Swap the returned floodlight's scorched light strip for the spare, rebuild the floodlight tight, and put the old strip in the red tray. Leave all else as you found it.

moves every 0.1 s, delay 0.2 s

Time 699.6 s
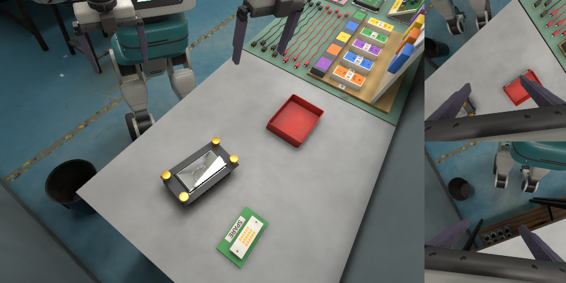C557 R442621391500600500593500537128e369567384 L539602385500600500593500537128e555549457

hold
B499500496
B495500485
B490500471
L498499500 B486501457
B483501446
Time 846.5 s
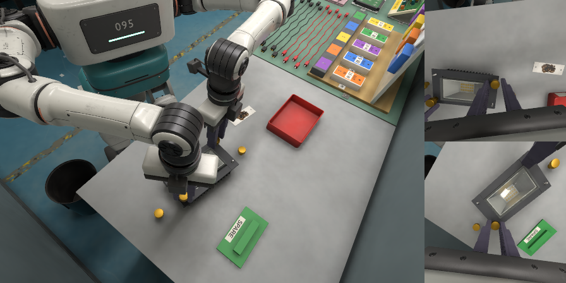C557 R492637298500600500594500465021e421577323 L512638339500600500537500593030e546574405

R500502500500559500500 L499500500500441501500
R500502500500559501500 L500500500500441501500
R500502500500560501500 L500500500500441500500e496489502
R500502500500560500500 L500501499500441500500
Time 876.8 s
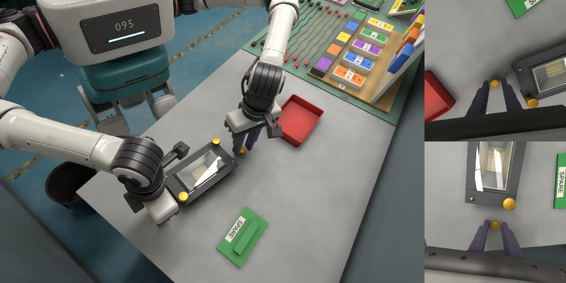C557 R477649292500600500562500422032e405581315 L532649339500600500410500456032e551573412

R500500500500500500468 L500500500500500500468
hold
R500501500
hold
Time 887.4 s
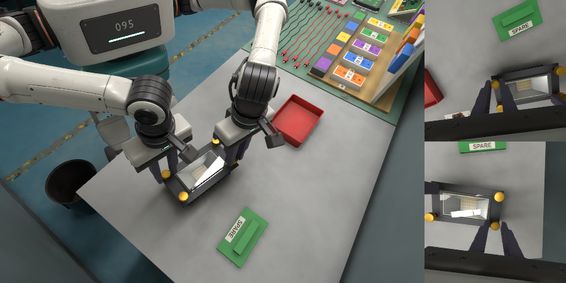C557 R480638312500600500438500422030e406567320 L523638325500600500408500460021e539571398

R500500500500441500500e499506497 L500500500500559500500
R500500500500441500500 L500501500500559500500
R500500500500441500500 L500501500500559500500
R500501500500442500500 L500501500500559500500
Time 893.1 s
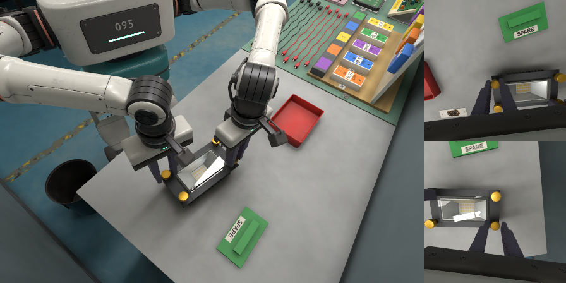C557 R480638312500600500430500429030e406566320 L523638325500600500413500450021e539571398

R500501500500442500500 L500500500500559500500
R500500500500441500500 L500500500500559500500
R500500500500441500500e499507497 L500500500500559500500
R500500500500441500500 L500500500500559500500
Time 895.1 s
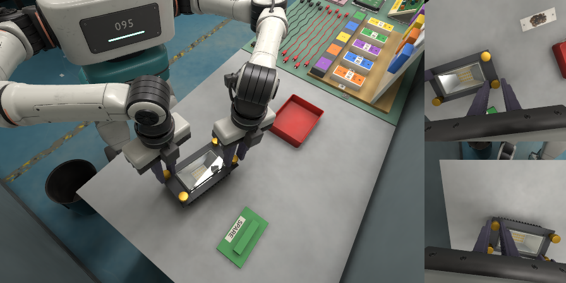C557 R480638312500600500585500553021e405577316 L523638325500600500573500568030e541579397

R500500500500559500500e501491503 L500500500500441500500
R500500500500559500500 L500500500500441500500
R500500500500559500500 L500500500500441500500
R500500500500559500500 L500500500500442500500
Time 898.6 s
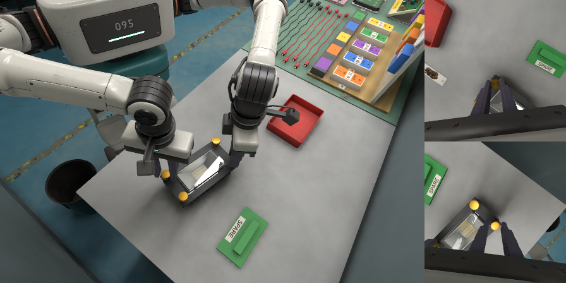C557 R480638312500600500400500500030e406563321 L523638325500600500474500404021e538568399

R500500500500441500500 L500500500500559500500
R500500500500441500500 L500500500500559500500
R500500500500442500500 L500500500500559500500
R500500500500442500500 L500500500500558500500e501504499
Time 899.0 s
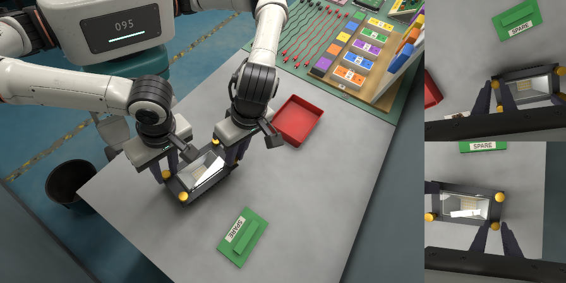C557 R480638312500600500447500415030e406567319 L523638325500600500404500471021e539572398

R500500500500441500500 L500500500500558500500
R500500500500441500500e499505498 L500500500500559500500
R500500500500441500500 L500500500500559500500
R500500500500441500500 L500500500500559500500
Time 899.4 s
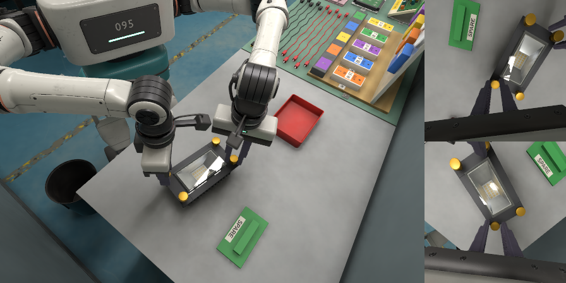C557 R480638312500600500523500403030e405571318 L523638325500600500412500547021e540574398

R500500500500442500500 L500500500500559500500
R500500500500442500500 L500500500500559500500
R500500500500441501500 L500500500500559500500
R500501500500441501500 L500500500500559500500e500501500
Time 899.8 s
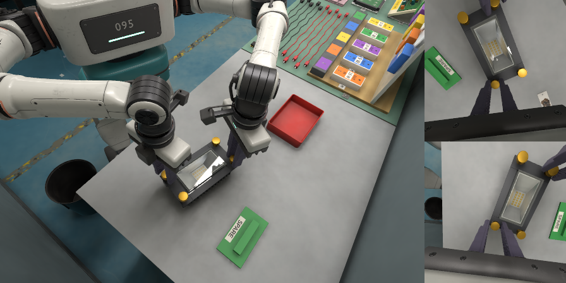C557 R480638312501600500590499456030e405575317 L523638325500600500482500598021e541577397

R500500501500441500500 L500500500500559500500
R500500500500441500500e500503499 L500500500500559500500
R500500500500441500500 L500500500500559500500
R500500500500445500470 L500500500500555500510
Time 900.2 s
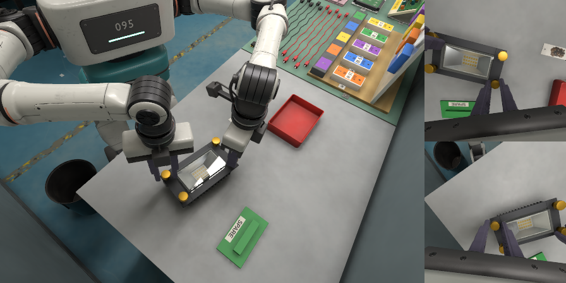C557 R480638312500600500590500543030e405577316 L523638325500600500565500576021e541578397

R500500500500463500500 L500500500500537500509
hold
R500500500500519500500 L500500500500481500500
R500500500500546500500 L500500500500454500500
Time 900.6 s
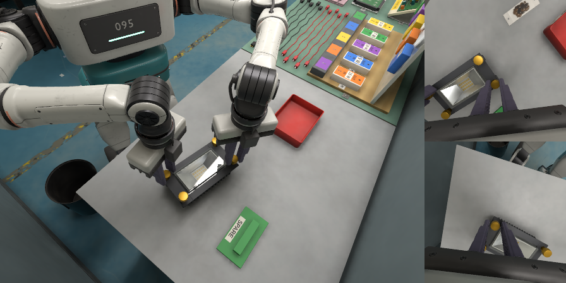C557 R480638312500600500544500590030e405579315 L523638325500600500598500519031e541579397

R500500500500557500500e500492502 L500500500500443500500
R500500500500558500500 L500500500500441500500
R500500500500559500500 L499500500500441500500
R500500500500559500500 L499500500500442500500e499493502
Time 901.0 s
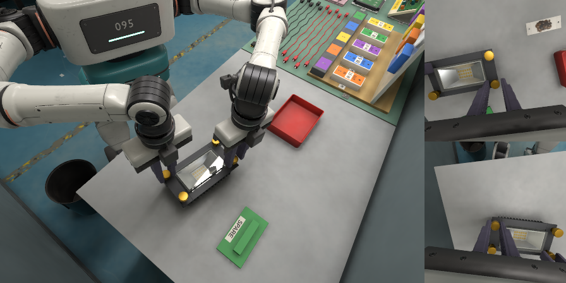C557 R480638312500600500590500543021e405576316 L523638325500600500565500576030e541578397

R500500500500559500500 L500500500500442500500
R500500500500559500500 L500500500500441500500
R500500500500559500500e501491503 L500500500500441500500
R500500500500559500500 L500500500500441500500
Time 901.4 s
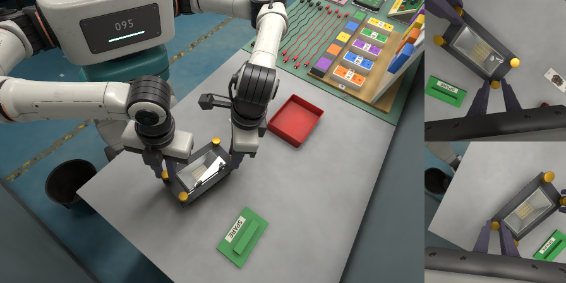C557 R480638312500600500590500456021e405574317 L523638325500600500482500598030e540576397

R501500500500559500500 L500500500499441500500
R501500500500559500500 L500500500500441500500
R501500500500559500500e500490504 L500500500500441500500e497492501
R501500500500558500500 L500500500500441500500
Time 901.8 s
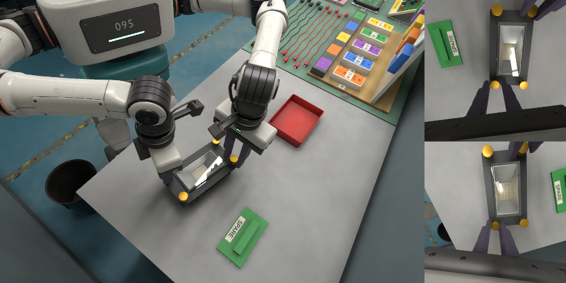C557 R480638312500600500522500402021e405571318 L523638325500600500412500547030e540574398

R501500500500558499500 L500500500500442500500
R500500500500559499500 L501500500500442500500
R500500500500559500500e501489505 L500500500500441500500
R500500500500559500500 L500500500500441500500
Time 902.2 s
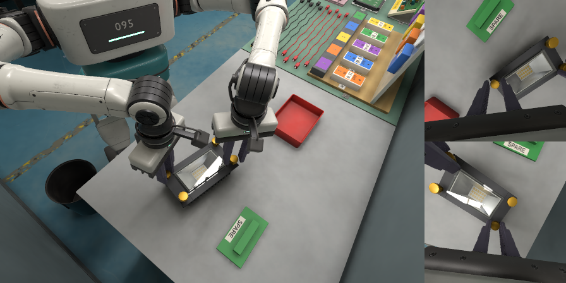C557 R480638312500600500438500422021e405567320 L523638325500600500408500461030e539571398

R500500500500559500500 L500500500500441500500
R500500500500559500500 L500500500500441500500e495490501
R500500500500559500500 L500500500500441500500
R500500500500559500500e504487508 L500500500500442500500
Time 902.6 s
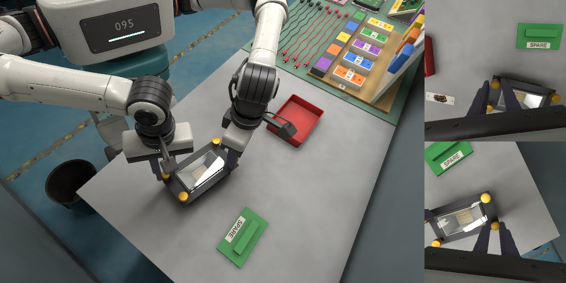C557 R480638312500600500400500500021e406562322 L523638325500600500474500403030e537568399

R500500500500558500500 L500500500500442500500
R500500500500555500510 L500500500500445500470
R500500500500537500509 L500500500500462500500
R500500500500517500500 L500500500500482500500
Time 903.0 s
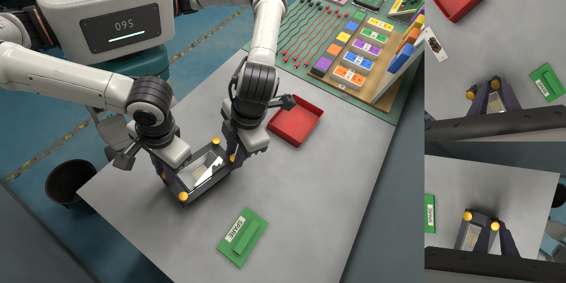C557 R480638312500600500437500577021e407557325 L523638325500600500558500419030e535564399

R500500500500506500500 L500500500501494500500
hold
hold
hold
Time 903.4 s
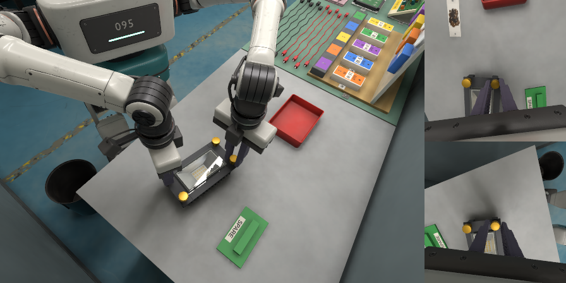C557 R480638312501600500459500591030e408556326 L523638325500600500577500437021e535564398

hold
L500500500500523500500
R500500500500496500500 L500500500500547500500
R500500500500475500500 L500500500500555500500
R500500500500453500500 L500500500500551500500
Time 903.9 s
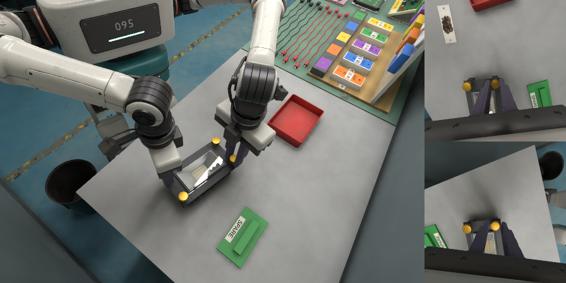C557 R480638312500600500452500588030e408556326 L523638325500600500542500409021e536565398

R500500500500444500500 L500500500500531500500
R500500500500442500500 L500500500500511501500
R500500500500441500500e498509495
R500500500500441500500
